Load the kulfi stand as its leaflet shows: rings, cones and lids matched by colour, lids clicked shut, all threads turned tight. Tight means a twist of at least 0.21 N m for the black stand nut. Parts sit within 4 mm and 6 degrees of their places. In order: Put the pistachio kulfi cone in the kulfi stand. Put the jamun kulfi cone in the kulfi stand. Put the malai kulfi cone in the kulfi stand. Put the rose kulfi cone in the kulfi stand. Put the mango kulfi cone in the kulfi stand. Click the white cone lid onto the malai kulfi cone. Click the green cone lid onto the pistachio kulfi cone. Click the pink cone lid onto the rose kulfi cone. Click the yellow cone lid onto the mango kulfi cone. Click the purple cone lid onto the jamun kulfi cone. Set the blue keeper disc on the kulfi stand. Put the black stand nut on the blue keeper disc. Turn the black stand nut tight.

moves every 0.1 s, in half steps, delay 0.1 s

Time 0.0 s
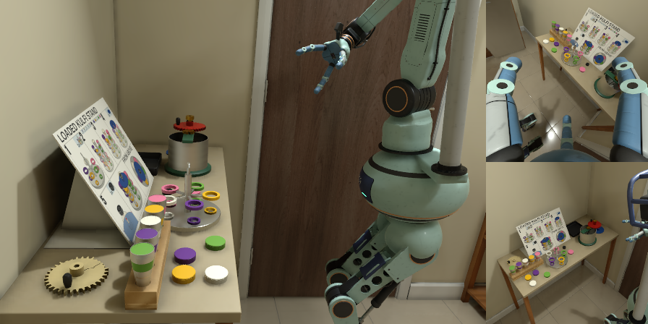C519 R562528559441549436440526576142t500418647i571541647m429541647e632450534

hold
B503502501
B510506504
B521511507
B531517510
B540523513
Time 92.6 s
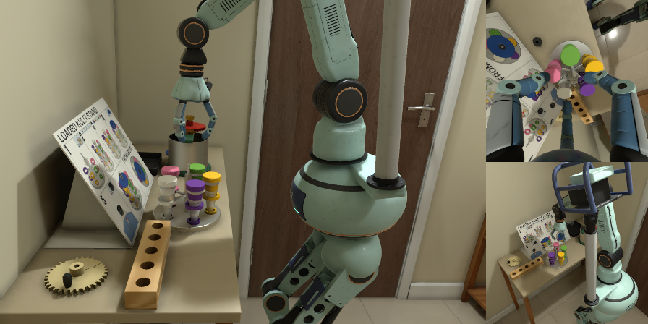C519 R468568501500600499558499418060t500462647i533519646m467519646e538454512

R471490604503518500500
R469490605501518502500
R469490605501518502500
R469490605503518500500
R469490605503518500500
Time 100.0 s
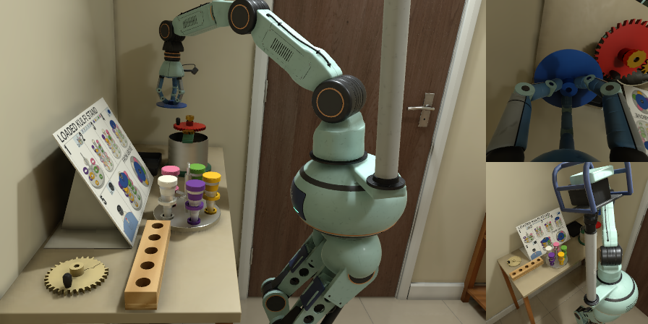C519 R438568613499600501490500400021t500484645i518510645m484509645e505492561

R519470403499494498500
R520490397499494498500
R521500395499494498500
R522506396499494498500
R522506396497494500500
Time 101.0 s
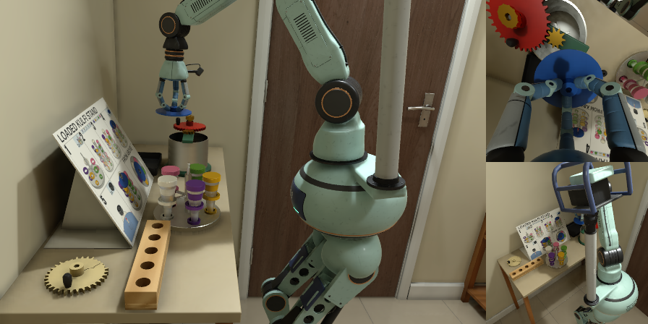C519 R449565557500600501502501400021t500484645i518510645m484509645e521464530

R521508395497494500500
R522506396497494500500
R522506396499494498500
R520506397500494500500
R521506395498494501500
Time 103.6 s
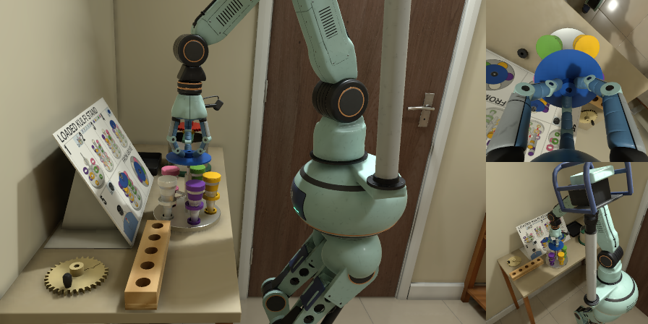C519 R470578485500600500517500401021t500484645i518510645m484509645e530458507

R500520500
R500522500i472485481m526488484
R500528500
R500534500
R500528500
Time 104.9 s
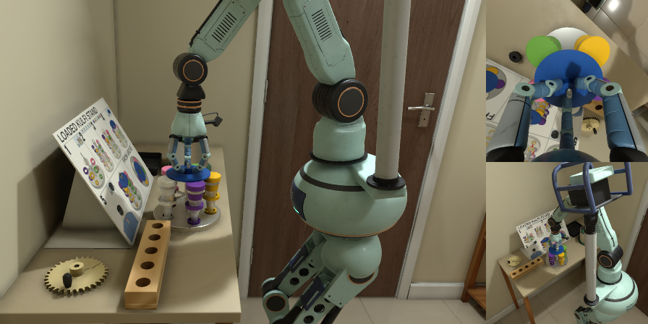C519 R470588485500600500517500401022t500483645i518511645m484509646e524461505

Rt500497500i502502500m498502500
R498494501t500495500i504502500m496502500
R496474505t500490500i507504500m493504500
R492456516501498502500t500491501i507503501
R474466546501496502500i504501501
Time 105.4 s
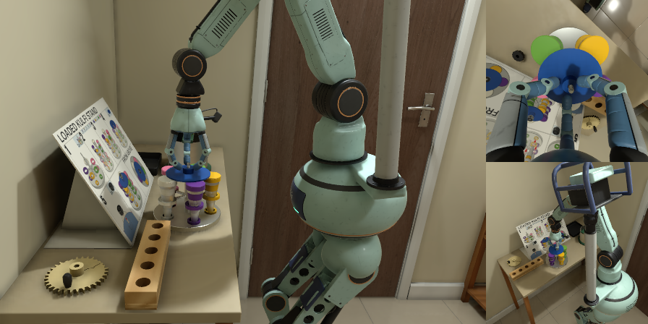C519 R469584486500600500517500401036t500476645i524514646m478512646e526460505

R453486575500494500500i500499501m498501501
R443508589500494500500
R446526587500494500500
R454550577
R462570564501496502500
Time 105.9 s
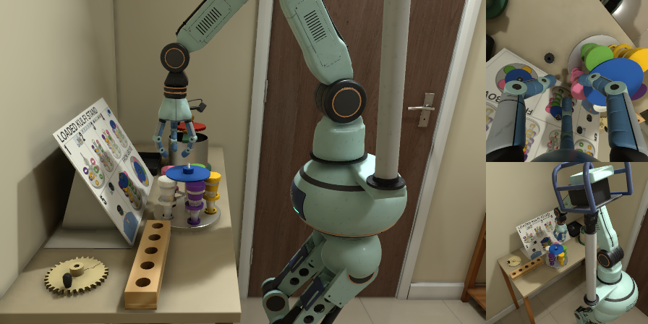C519 R457585507500600499522499402041t500472646i525514647m475514647e521462512

R472588547
R482596530
R490586514
R496564505
R501536502
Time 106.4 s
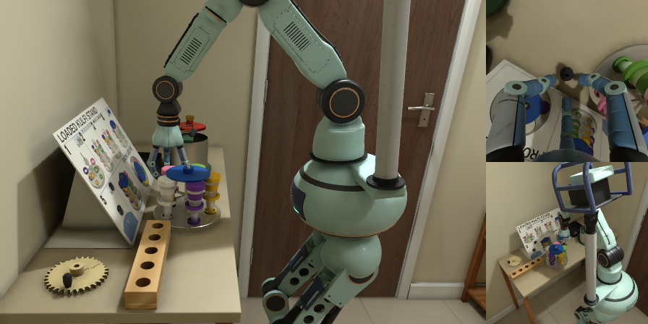C519 R451607516500600499523499403041t500472646i525514647m475514647e505475516

hold
hold
hold
hold
R500524500
R502548499
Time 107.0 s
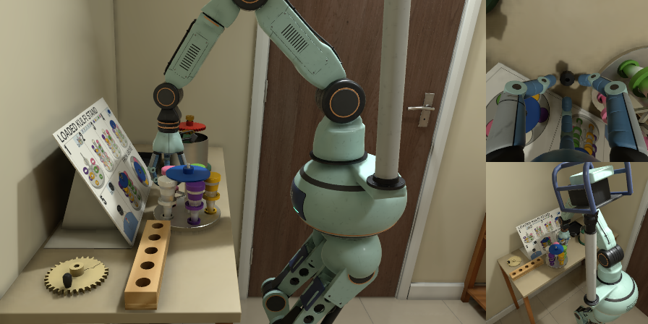C519 R451610516500600500523500403041t500472646i525514647m475514647e502477516

R502546499
R500530500
R500514500
hold
hold
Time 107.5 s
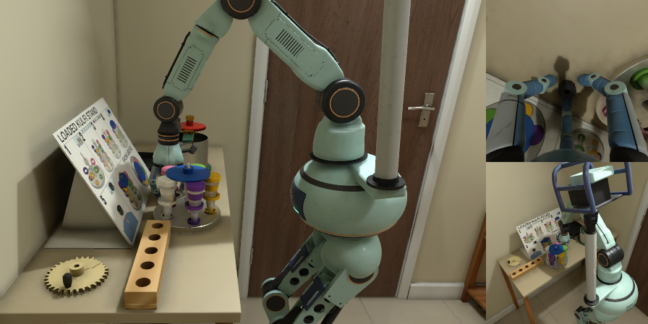C519 R451619516500600500523500403041t500472646i525514647m475514647e497483516

Rt500504501i495498500m505497500
hold
Rt500504500i495497500m505497500
Rt500506500i495497500m505497500
Rt500505498i495497498m506497498
Rt500514494i484491491m517491491
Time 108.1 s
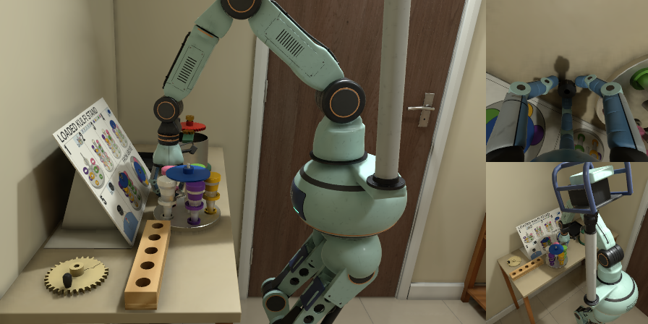C519 R451619516500600500523500403028t500478647i519511647m481511647e497483516

Rt500503499i496498498m504498498
Rt500506498i491495497m508495497
Rt500513495i484491492m516490492
Rt500519491i477487486m523486486
Rt500517492i479489488m521488488
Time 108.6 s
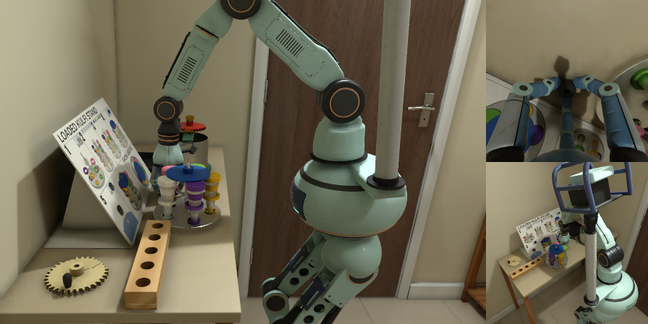C519 R451619516500600500523500403023t500480646i517509646m483510646e497483516

R500496500t500513494i483491491m516490491
R502476499t500511495i484492492m514491492
R500450497t500510495i486493493m513491493
R504426492502498499500t500510496i487493494m512492494
R508410487t500509496i487494494m511492494
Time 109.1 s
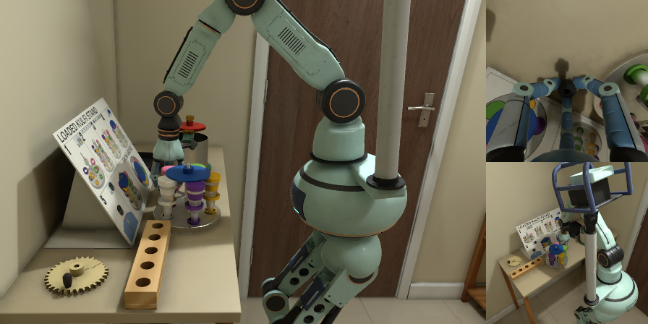C519 R451614516499600500523500403022t500480646i517509646m484509646e500479515

R511404475500496500500
R518408463i488494494m511493494
R526418450499494498500
R530426439499492498500
R533436430499492498500
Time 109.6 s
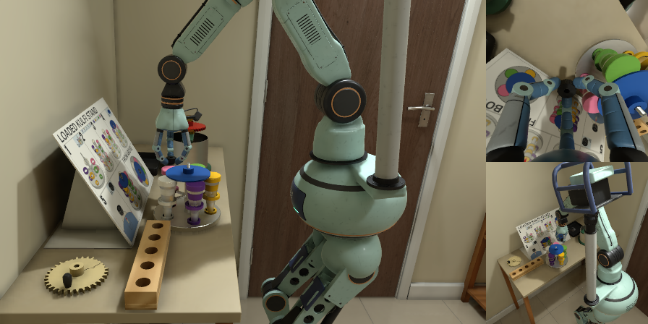C519 R456589508499600500527500404023t500480646i517510646m483509646e517465512

R537444425499490498500
R539454421499490498500
R539466421499490498500
R530496439
R518520463499496498500
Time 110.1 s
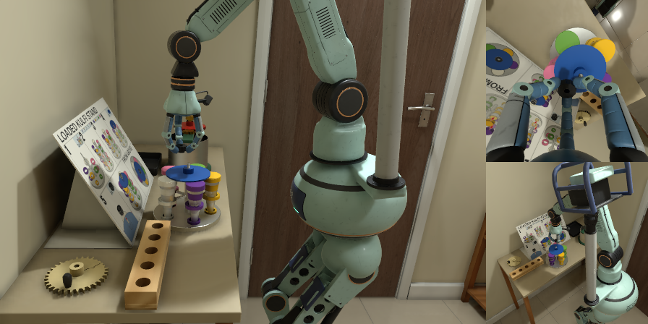C519 R466575485499600500536501407023t500480646i517510646m483509646e530458506

R507520483
hold
hold
hold
hold
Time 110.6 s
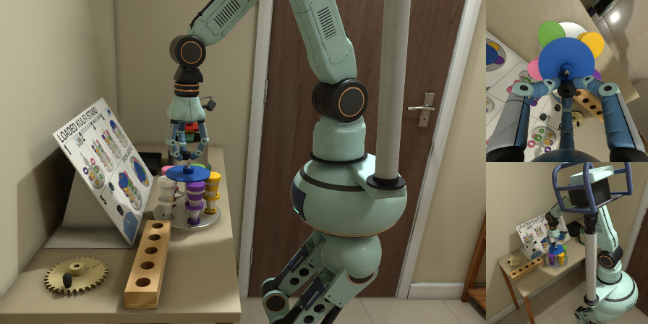C519 R468578482500600500537500407023t500480646i517510646m483509646e529459505

hold
hold
R507502510
R512504516
R509506513
R505508507
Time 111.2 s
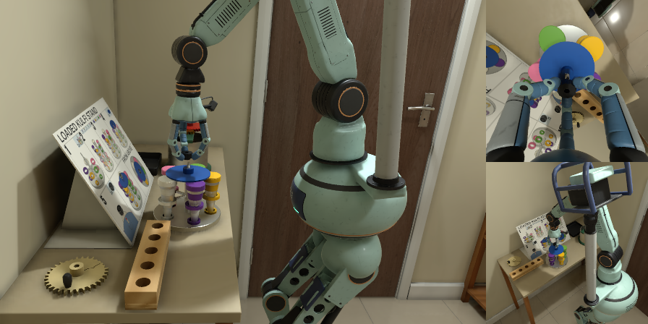C519 R469579484500600500537500407023t500480646i517510646m483509646e530458506

R501510502
R500512500
R500514500
R500516500
R500516500
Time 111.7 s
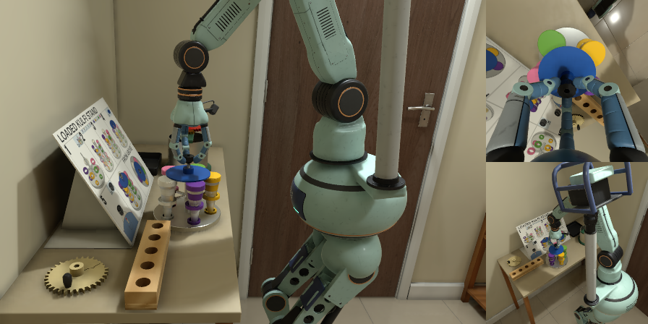C519 R470582485500600500537500407023t500480646i517510646m483509646e529459506

R500516500t500510495m511492494
Ri487493494m512491494
Rt500510495i486492493m513490493
Rt500512495i484491492m515489492
Ri483490491m516489491
R500502500500508500500
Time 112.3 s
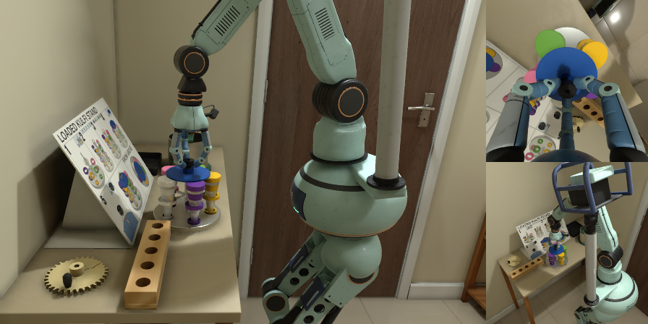C519 R470584484500600500537500407022t500481645i517510646m483510646e527460505

R498502501500546500500
R500502503500586500500i484491491
R500502503502606499500i484492492m514489492
R500502503500610497500
R500502503499608498500t500511495i485492492m513489492
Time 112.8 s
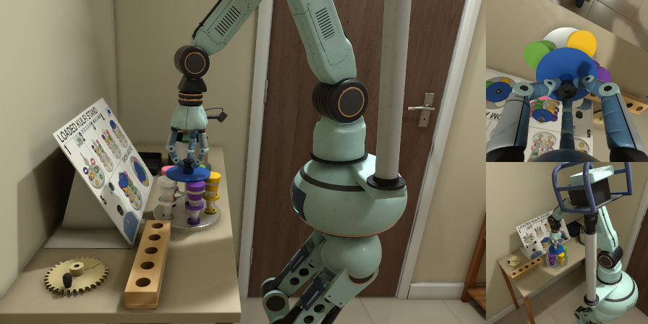C519 R470584485500600500484500401022t500481645i517510646m484510646e527460505

R500502503500610500500t500510496i485492493
R500502503500610500500i485493493m513490493
R500502503500610500500m512490493
R500502503499612498500
R501502502499610498500
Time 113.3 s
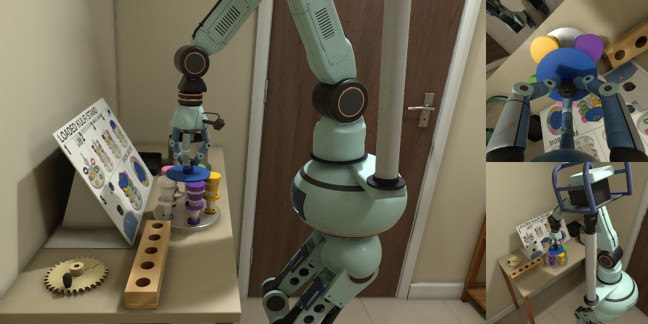C519 R470584485500600500404500472022t500481646i517510646m484510646e527460505

R501502502502608499500i485494493m511490494
R501502502502608499500m510490494
R500502503500610500500t500510496i486494494
R500502503500610500500
R501502502499610498500m510491495
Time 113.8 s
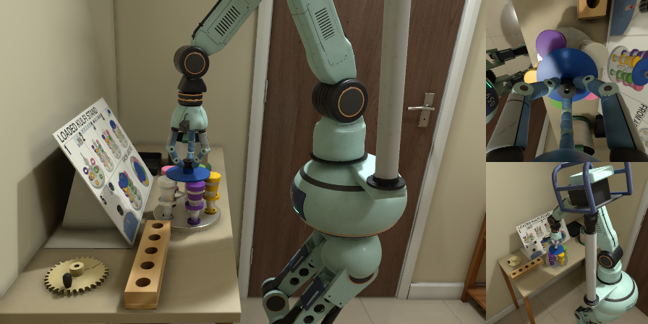C519 R470584485500600500426500567023t500480646i517509646m484509646e527460505

R501502502499610498500
R501502502500610500500t500509495i487495494m510492495
R501502502502610499500t500509496i488496495m509493495
R501502502502610499500i489496495
R500502500500610500500t500511495i487495494m511492494
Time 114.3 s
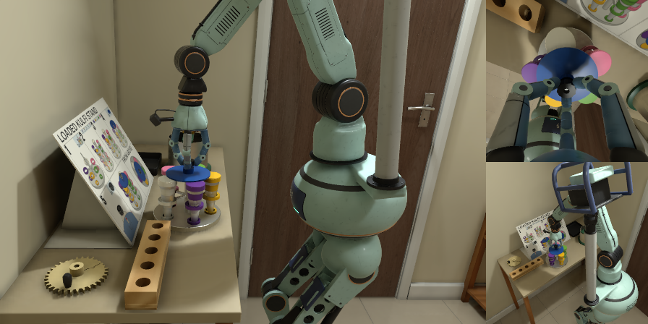C519 R470584485500600500519500598023t500480646i517509646m483509646e527460505

R502502499500610500500t500513494i486494493m513491493
R500502500500600500500i485494493
R500502500500564500500i485493493m514491493
Rm514490492
Rt500513494i485492492
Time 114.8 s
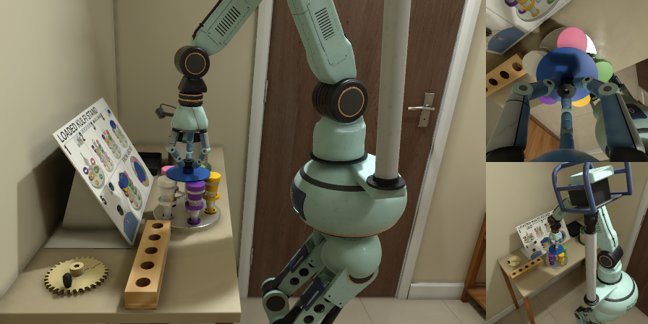C519 R470584484500600500583500555022t500480646i516509646m483509646e527459505

hold
Rt500510496i488494495m511493495
R500502500500498500500t500503499i496498499m504497499
R500502500500494500500t500499500i501501500m499500500
R500502500500494500500t500497500i503502500m497501500
R500502500500486500500t500496500i503502500m496502500
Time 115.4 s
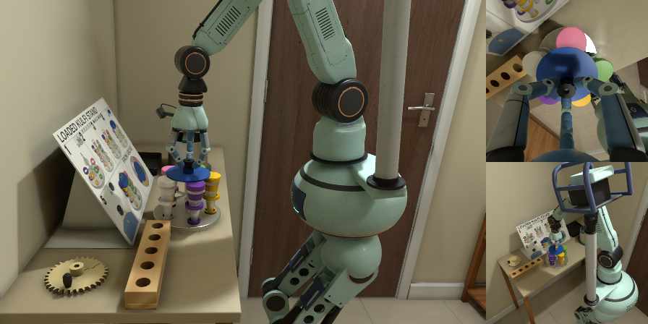C519 R470584485500600500582500557026t500478646i518510646m481509646e527460505

R500500500500450500500
R500498500500412500500i503501500m497502500
R500498500500396500500t500499500i503501500m498502500
R500500500500390500500t500499500i502501500m499502500
R500500500501390502500i502501500
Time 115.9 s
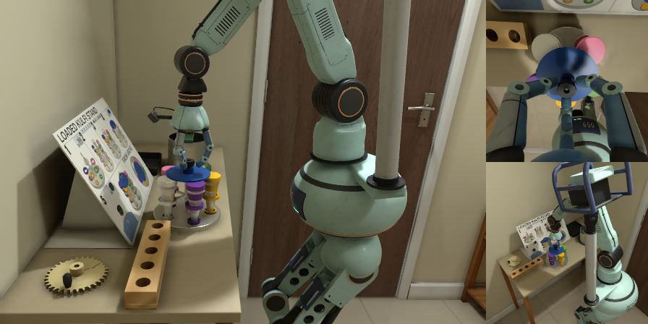C519 R470584485500600500519500598034t500475646i522512646m478512646e527460505

R500500500501390502500
R500500500500392500500t500499500
R500500500500392500500m499501500
R498500501500392500500
R500500500500392500500
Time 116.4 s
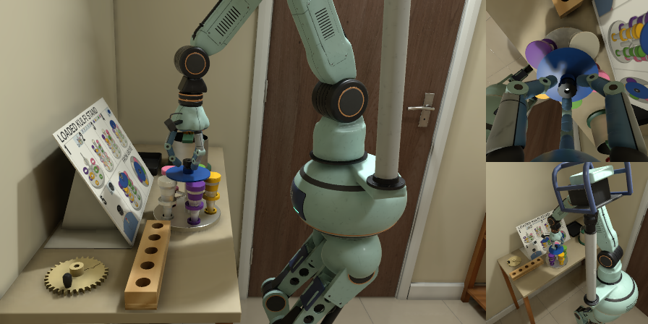C519 R470584485500600500426500567037t500474646i523513646m477513646e527460505

R500500500500390500500
R500500500500392500500
R500498500500392500500
R500498500500390500500
R500500500498392501500
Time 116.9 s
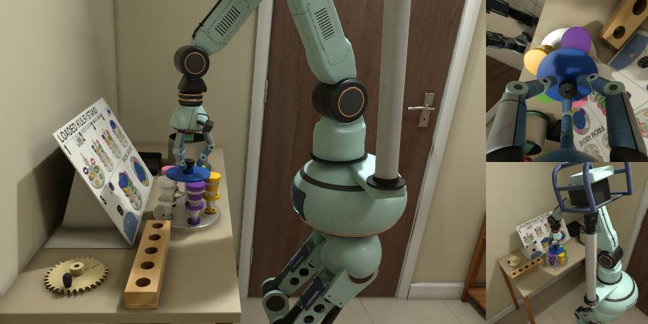C519 R470584485500600500405500470037t500474646i523513646m477513646e527459505

R500500500498392501500
R500500500501392502500
R500500500501392502500
R500500500500390500500
R498500501500390500500
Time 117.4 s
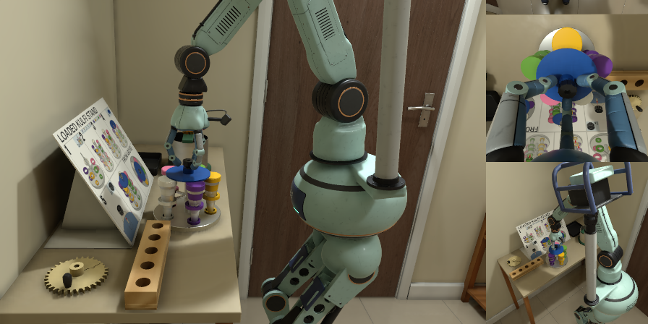C519 R470584485500600500467500406037t500474646i523513646m477513646e528459505

R500500500501392502500
R500500500501392502500
R500498500500390500500
R500498500500390500500
R500500500501392502500
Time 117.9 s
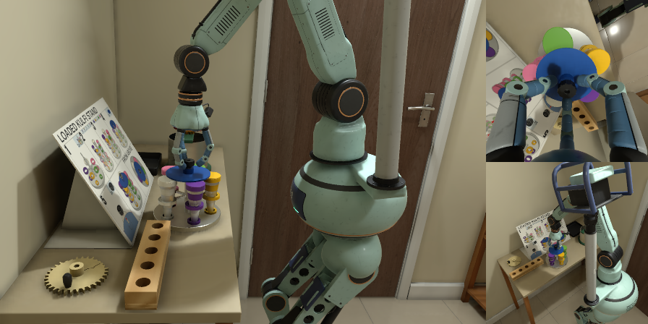C519 R470584485500600500564500423037t500474646i523513646m477513646e527459505

R500500500501392502500
R500500500500390500500
R500500500500398500500
R500500500500436500500
hold
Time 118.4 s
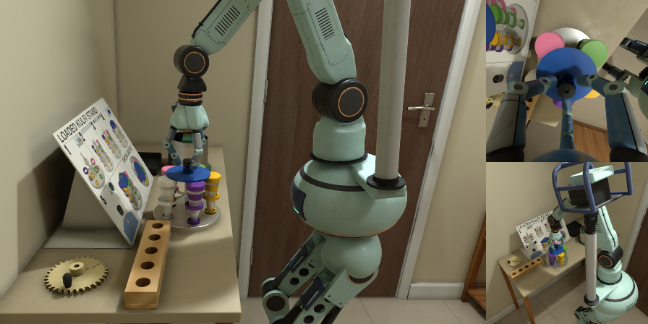C519 R470584485500600500599500511037t500474646i523513646m477513646e527459505

hold
hold
R500500500500502500500t500504500i496498500m504498500
R500500500500506500500
R500500500500508500500m504498500
R500500500500508500500t500504500i496498500m504498500
